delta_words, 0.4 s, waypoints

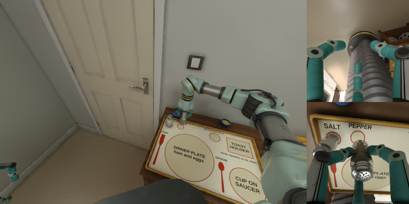R 184 549 505, 1 100 0, 72 -1 -70, 32, tips 0 -17 145, 22 16 146, -23 16 146. L -480 462 107, 0 100 0, 9 0 100, 53, tips 0 35 146, 30 -18 147, -30 -17 146. Base. Head -15 40. Camera 652, 0 65 76, 100 0 0

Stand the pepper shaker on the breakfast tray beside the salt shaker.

R left 3 down 22 away 4 tipaway 0 close 15t501507497i478493490m521492490 L right 0 tipaway 0 close 1t500500500i500500500m500499500 B500500501 E500500
